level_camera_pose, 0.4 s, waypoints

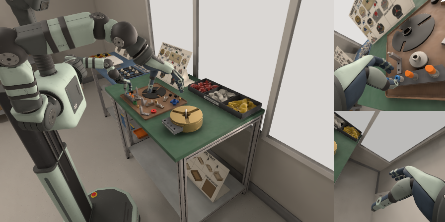R -29 304 602, 0 100 0, 100 0 6, 81, tips 13 -10 103, 18 89 104, 3 89 105, -11 90 102. L -339 701 1391, 0 100 0, -45 0 -90, 28, tips 13 -19 105, 20 -60 105, 5 -59 105, -8 -34 55. Base. Camera 762, -4 54 84, 100 7 0
R493576401500600500600500506081t500500500i500500500m500500500r500500500 L415675598500600500455500410028t500500500i500500500m500500500r500500500 B500500500

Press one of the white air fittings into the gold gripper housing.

L415680598501600500455501410027t500501500r500500501
